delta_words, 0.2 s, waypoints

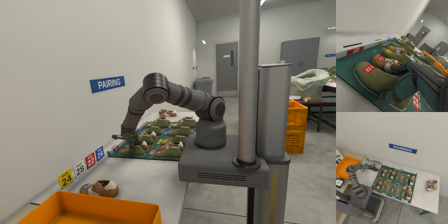R -238 437 897, -21 97 13, 27 -7 96, 39, tips 13 13 105, 18 64 106, 4 64 106. Base. Camera 464, -2 24 97, 100 9 0

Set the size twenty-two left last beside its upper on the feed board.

R up 4 open 2t500499500i500502500m500502500 B500500500
